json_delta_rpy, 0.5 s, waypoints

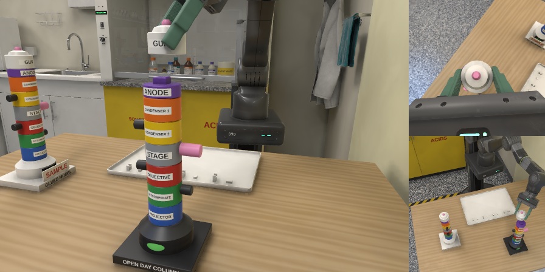R 824 -179 343, 27 -50 -82, -87 -48 1, 54. Base. Camera 1275 -80 331, -95 -8 -28, -9 100 1

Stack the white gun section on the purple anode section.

{"arm": {"position": {"x": 20.2, "y": -4.3, "z": -23.4}, "rotation": {"roll": -0.2, "pitch": -0.5, "yaw": -3.4}, "grip": 0.40}, "base": {"forward": -0.1, "left": -0.1, "turn_left": 0.0}}
